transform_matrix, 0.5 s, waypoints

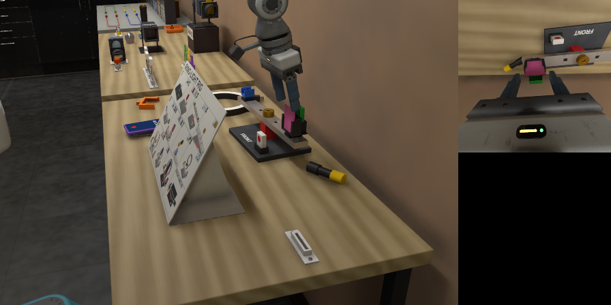R 729 -205 884, 24 -4 -97, 17 99 0, 61. Base. Camera 150 -961 1220, 44 78 -44, 87 -50 -2
matrix: -0.956 0.172 0.239 0.729 0.167 0.985 -0.039 -0.205 -0.242 0.003 -0.970 0.884; gripper: 0.061
base: 0.000 0.000 0.000

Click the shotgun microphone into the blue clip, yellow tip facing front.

matrix: -0.956 0.172 0.238 0.726 0.167 0.985 -0.038 -0.205 -0.241 0.003 -0.971 0.895
